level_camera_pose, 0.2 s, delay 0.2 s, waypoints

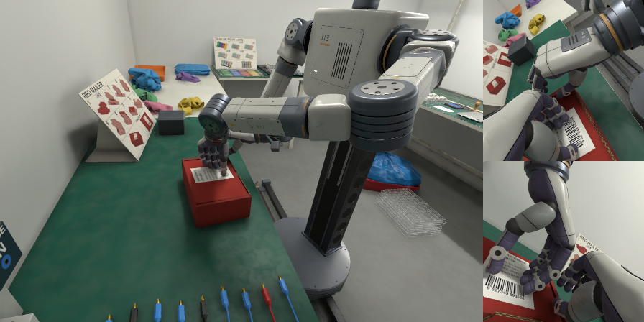R -58 401 701, -63 77 -3, -77 -63 -3, 17, tips 15 32 124, 21 64 125, 4 64 125, -12 65 121, -28 67 109. L -36 406 624, 13 99 -6, 33 -10 -94, 33, tips 15 -21 124, 21 -72 125, 5 -67 124, -13 -72 121, -27 -75 109. Base. Camera 496, 3 52 85, 100 -6 0
R485600425437577497423437497017t500500500i500500500m500500500r500500500l500500500 L491601406513599494533490406033t500500500i500500500m500500500r500500500l500500500 B500500500

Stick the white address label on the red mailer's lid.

R485601425437577497423437496027t502489502i501500500l500499500 L498602395514599494533490406036t500499500m500494502r500499500
